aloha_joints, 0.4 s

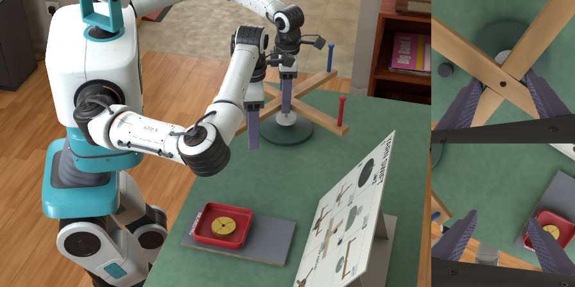R joints 106 47 -81 111 -73 104 -109, 403 -197 190, 2 1 -100, -9 -100 -1, 80. L joints 103 12 -101 69 -75 87 47, 536 51 95, 0 1 -100, -14 -99 -1, 67. Torso joints 337. Base. Camera 196 -1440 1183, 7 77 -63, 99 -12 -3
[1.794, 0.205, -1.769, 1.204, -1.315, 1.518, 0.829, 0.52, 1.846, 0.824, -1.419, 1.931, -1.277, 1.816, -1.894, 0.63, 0.337, 0.000, 0.000, 0.000]

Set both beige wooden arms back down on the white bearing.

[1.785, 0.174, -1.764, 1.166, -1.317, 1.513, 0.807, 0.44, 1.846, 0.868, -1.407, 1.951, -1.257, 1.842, -1.946, 0.63, 0.338, 0.000, 0.000, 0.000]
